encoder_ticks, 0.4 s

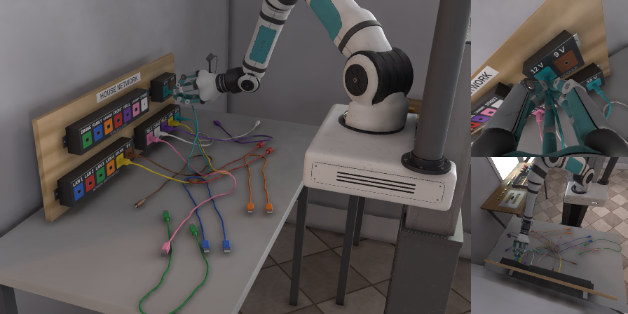R joints 41 49 103 128 52 23, 692 -339 182, 95 0 -31, -31 0 -95, 7, tips 0 -13 147, 12 -4 148, 6 9 149, -7 9 148, -13 -4 148. Torso joints 731. Base. Camera -9 1155 707, 29 -86 -41, -94 -33 3
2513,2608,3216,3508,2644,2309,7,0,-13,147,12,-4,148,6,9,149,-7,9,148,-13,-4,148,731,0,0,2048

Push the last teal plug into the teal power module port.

2512,2609,3213,3509,2643,2309,47,0,26,112,-38,13,89,-23,-33,83,23,-32,89,38,12,89,731,0,0,2048
